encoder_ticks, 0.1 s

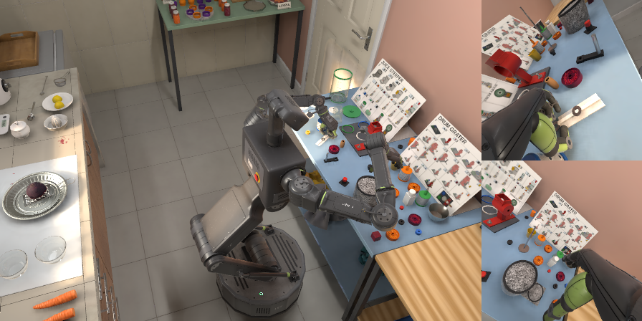R joints 97 53 -66 120 -106 98 -118, 450 -197 301, 0 0 -100, 100 0 0, 96, tips 15 -12 123, 21 106 124, 4 106 125, -13 107 122, -28 104 102. L joints 50 54 -52 74 98 -64 -57, 528 316 5, 0 0 -100, -46 89 0, 16, tips 17 -25 107, 17 -69 108, 6 -43 74, -10 -40 66, -22 -39 59. Torso joints 344. Base. Camera -559 -1071 1569, 26 64 -72, 93 -37 0
3152,2648,1300,3410,847,3167,706,96,15,-12,123,21,106,124,4,106,125,-13,107,122,-28,104,102,2616,2658,1454,2891,3161,1317,1401,16,17,-25,107,17,-69,108,6,-43,74,-10,-40,66,-22,-39,59,344,0,0,2048

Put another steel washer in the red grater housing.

3152,2648,1300,3410,847,3167,706,96,15,-12,123,21,106,124,4,106,125,-13,107,122,-28,104,102,2618,2655,1455,2885,3162,1315,1396,16,17,-25,107,17,-69,108,6,-43,75,-10,-40,66,-21,-39,59,344,0,0,2048
